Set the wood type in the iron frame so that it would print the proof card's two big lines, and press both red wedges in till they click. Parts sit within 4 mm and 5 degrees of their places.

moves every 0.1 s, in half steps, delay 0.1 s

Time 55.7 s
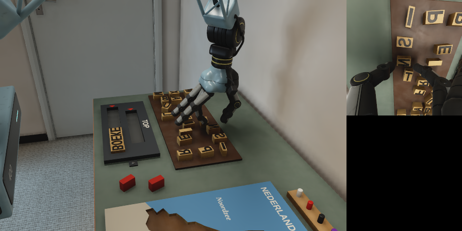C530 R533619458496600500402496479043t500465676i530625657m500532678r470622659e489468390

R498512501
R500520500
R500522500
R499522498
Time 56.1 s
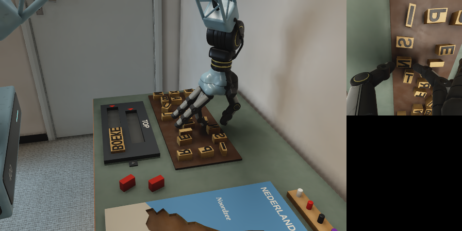C530 R533622458496600500402496479043t500465676i530625657m500532678r470622659e490470391

R500518500
hold
R500502500
hold
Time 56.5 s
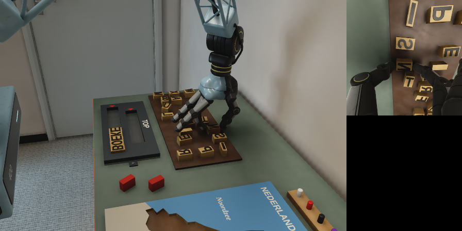C530 R533625458496600500402496479043t500465676i530625657m500532678r470622659e491472392

hold
Rt500501500m500499500r500502498
Rt500504500m500496500
hold
Rt500501500m500501500r500503497
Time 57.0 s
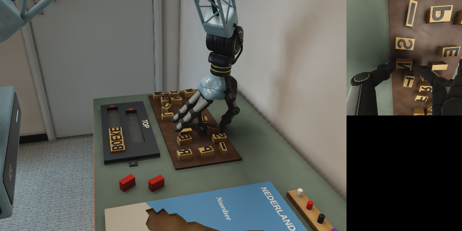C530 R533625458496600500402496479039t500467675i530625657m500530678r470621660e491472392

Rt500502500i500497502m500496499r500502498
Ri500493506m500494499r500498501
R500498500t500503500i500493506r500497503
R500486500t500504499i500492506r500497503e491490504
R500472500t500505499i500492506m500495499r500498501
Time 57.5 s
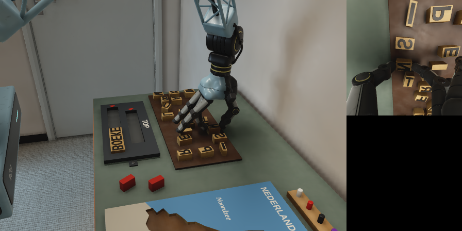C530 R533624458496600500402496479036t500468676i530618662m500528678r470617664e491472392

R493462500i500492506
R481466500i500493505
R456476503i500494504r500503498
R430486503498500501500
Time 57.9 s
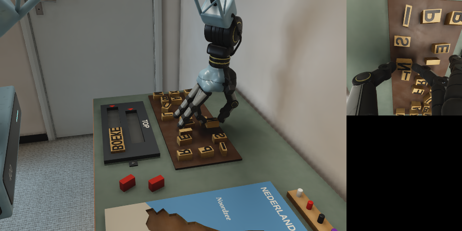C530 R531618458496600500402497479036t500469676i530609669m500528678r470609669e487467391

R408494503499500503500
R398496505498498504500
R392500504499498506500
R389500506499500506500
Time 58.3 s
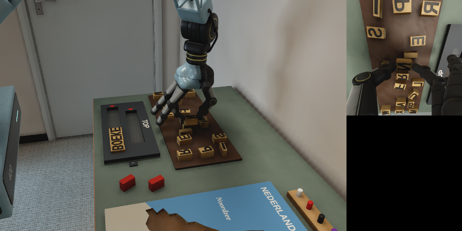C530 R512616459495600499403495478036t500469676i530607670m500528678r470614666e480460393

R390500503499500506500
R388500505499498506500
R388500505499498506500
R388500505499498506500e459480522
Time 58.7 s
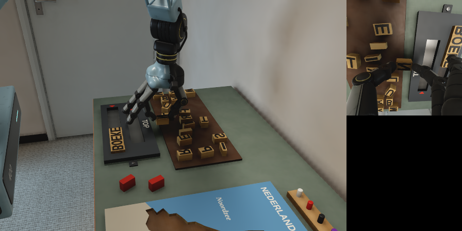C530 R489617460492600499403492478036t500469676i530607670m500528678r470614666e472455395

R391500505499500506500e459482522
R391500505497500507500e464484521
R400502504e468488521
R411502504501498504500e470490520
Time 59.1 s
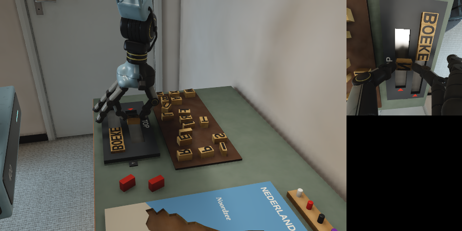C530 R466617460489599498403488477036t500469676i530607670m500528678r470614666e464451400

R432508502e479496519
R455512501499500503500
R478510500
hold
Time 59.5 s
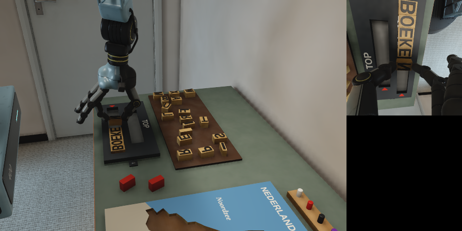C530 R453619461487599497403487477036t500469676i530607670m500528678r470614666e458450404

R500500500
hold
R500502500
R500508500503500501500
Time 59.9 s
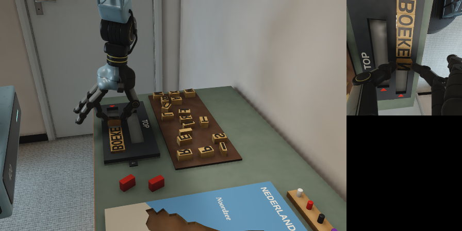C530 R453619461487599497404487477036t500469676i530607670m500528678r470614666e458450405

R499514498506500501500
R499516498
R500512500
R504508502
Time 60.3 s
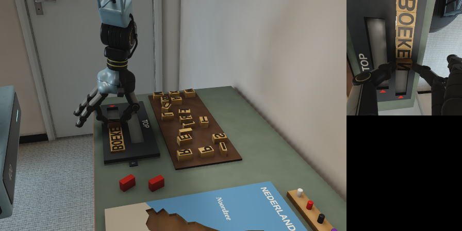C530 R453622461486599500404487477036t500469676i530607670m500528678r470614666e460451405

R506504501
R504504499
R501506497
R499506496501500494500
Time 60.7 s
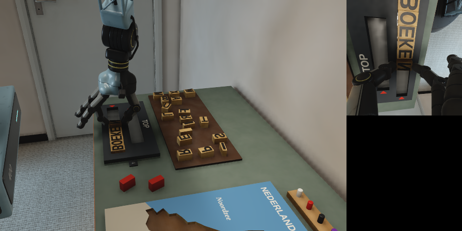C530 R453623461486599500404487477036t500469676i530607670m500528678r470614666e461452406

R498504494503500491500
R496504493504500488500
R497504495503502486500
R495506496501500487500
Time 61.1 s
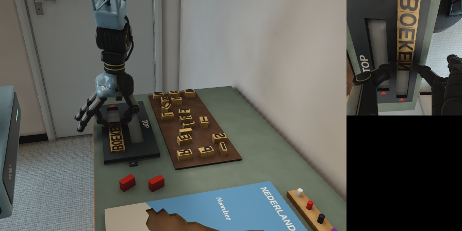C530 R453624460493600502403493477036t500470675i530607670m500529678r470614666e456451409

R496506498501500487500
hold
R499502498
hold
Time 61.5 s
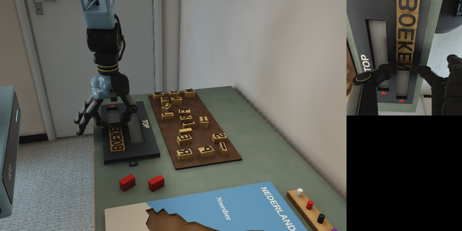C530 R453624460500600503403500477035t500469676i530607670m500529678r470614666e447449413

hold
Rt500502500i500499500m500495499
Rt500501500m500498500
Rt500499500i500501500m500501500
hold
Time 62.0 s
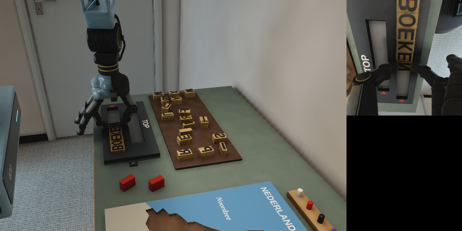C530 R453624460500600503403500477036t500469676i530606671m500529678r470614666e447448413

Rt500499500m500501500
Rt500498500i500499500m500502500
hold
Rt500497500m500503500
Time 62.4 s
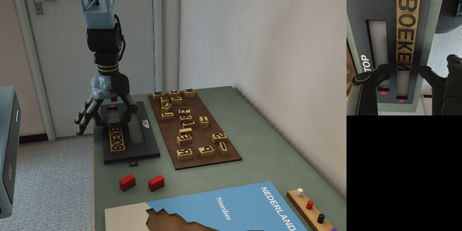C530 R453624460500600503403500477038t500468676i530606671m500530678r470614666e446449413

R500500500
R500488500
R501474502
R510464508i500508495r500504497
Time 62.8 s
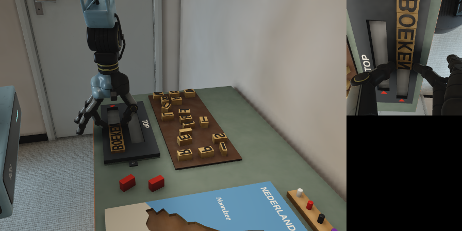C530 R453623460500600503403500477043t500466676i530606670m500532678r470614666e446448413

R519466518i500512492r500507494
R540476538i500513490r500506495
R556486556i500510492r500505496
R571496571i500507494r500505496
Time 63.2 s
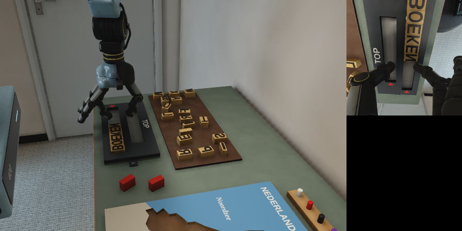C530 R458617465500600503403500477043t500466676i530619662m500533678r470618663e448446408

R576500575499500503500r500505496
R578500575i500502498r500504496
R580500577r500503497e541544526
R576500579500500500500
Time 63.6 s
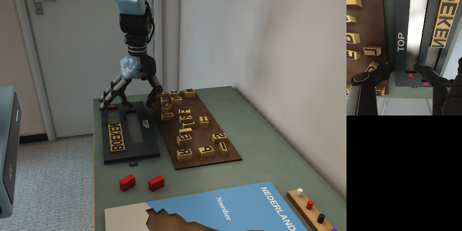C530 R474616481498600502403498477043t500466676i530624657m500533678r470623659e458454411

R576500579i500501500
R578500578500500500500
R580500577500502500500
R578500578
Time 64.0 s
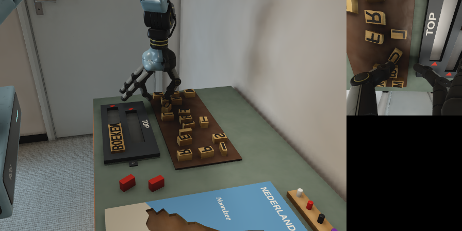C530 R489616497497600501403497477043t500466676i530625657m500533678r470624657e467464417

R578500578500500500500
R577498576500500500500
R575500577500500500500
R571502571500500500500
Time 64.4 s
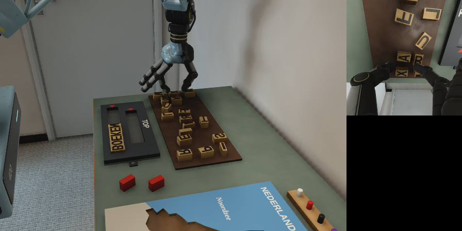C530 R505616513496600500403496478043t500466676i530625657m500533678r470624657e474478424

R561506563
R545510547
R530514531
R516510513
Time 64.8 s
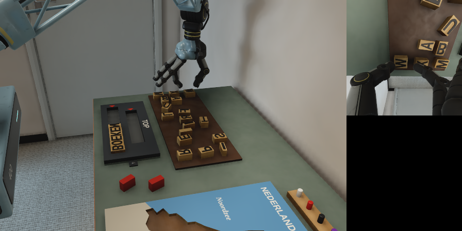C530 R516618525495600499403495478043t500466676i530625657m500533678r470624657e479493431

hold
hold
R500500500
hold
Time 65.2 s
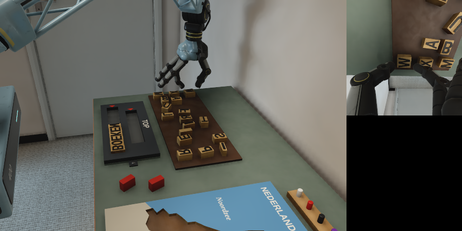C530 R518619526496600500403496478043t500466676i530625657m500533678r470624657e479495433

R500506500
R498512501
R498520501
R500522500
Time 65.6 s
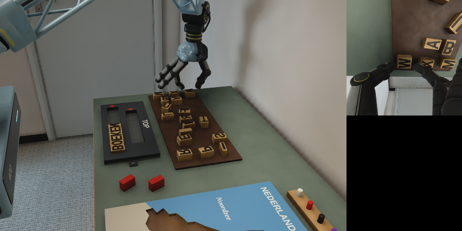C530 R518620526496600500403496478043t500466676i530625657m500533678r470624657e479496433

R500520500
R500516500e496506508
R500510500
hold
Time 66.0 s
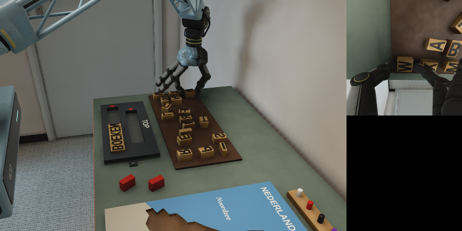C530 R518624526496600500403496478043t500466676i530625657m500533678r470624657e479498434

hold
hold
Rt500501500m500499500
Rt500504500m500496500
hold
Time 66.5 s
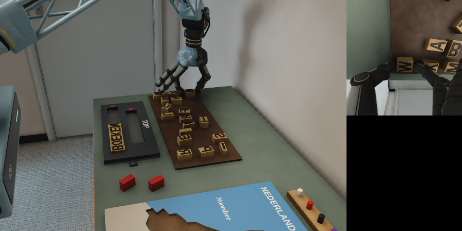C530 R518625526496600500403496478042t500466676i530625657m500532678r470624657e479498435

Rt500504500m500496500
Rt500502500i500499501m500497500r500498502
Rt500503499i500495504m500495499r500493506
R500498500t500504499i500493506m500494498r500493506
R500486500i500493506r500492506
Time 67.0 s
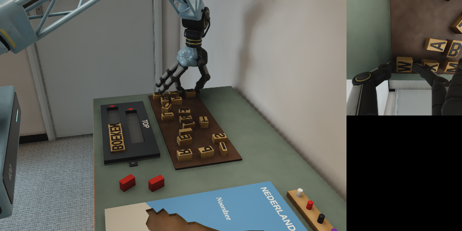C530 R518625526496600500403496478037t500469676i530623658m500529678r470622659e479498435

R499472498i500492506r500492506
R494464494m500495499r500492505
R487466487r500493505
R471474474i500496503r500494504
